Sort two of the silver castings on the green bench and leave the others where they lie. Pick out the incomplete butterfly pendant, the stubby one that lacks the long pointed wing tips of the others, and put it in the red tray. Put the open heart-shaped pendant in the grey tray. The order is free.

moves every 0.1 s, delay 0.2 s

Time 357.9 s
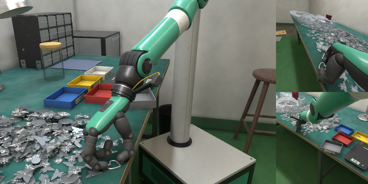C520 R486591369517594470415499448014t525534633i526581635m508554593

Rt500504499i501495498
Rm500500496
R501501501t500505499i501494498m500500496
R501497501m500500496
R501492502m500500496
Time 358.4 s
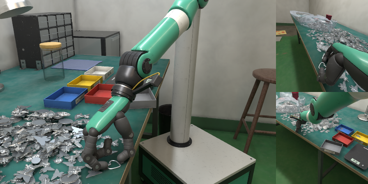C520 R486591369517594470415499448014t525534633i526581635m508554588

R500487503t500503499i501496499m500500496
R499485506t500502499i500497499m500500496
R498482509
R498485508m500501500
Rt500503499
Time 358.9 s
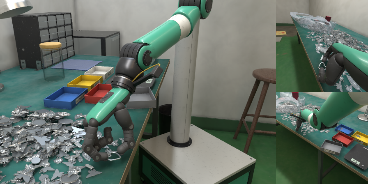C520 R485583372517594470415499448014t525534633i526580636m508555581

Rt500502499
R500500500
R500499500m500499501
hold
R500498501500499499500
R500496502498499498500
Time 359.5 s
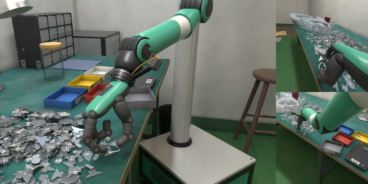C520 R485582373517594470415499448014t525534634i526580636m508555583

R499494507495498497500
R499493516492497495500
R500494524489496492500
R500496531487495491500t500503499
R500497535485494491500t500504498i501496498m500501498
